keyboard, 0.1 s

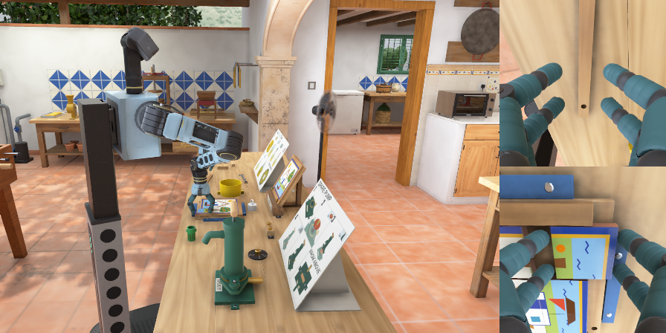R -210 678 1573, 2 100 0, -100 2 -8, 59, tips 19 -37 131, 19 38 131, -19 38 131, -19 -37 131. L -240 621 2055, 0 100 -1, 99 0 -12, 35, tips 18 26 131, 19 -26 131, -19 -26 131, -19 26 131. Base. Camera 706, 0 29 96, 100 -1 0

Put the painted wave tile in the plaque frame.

R> d4 r2 l3 z3 thumb 0 -1 0 L> f6 x5 thumb 0 -1 -1 index 0 3 -1 middle 0 3 -1 ring 0 -2 -1
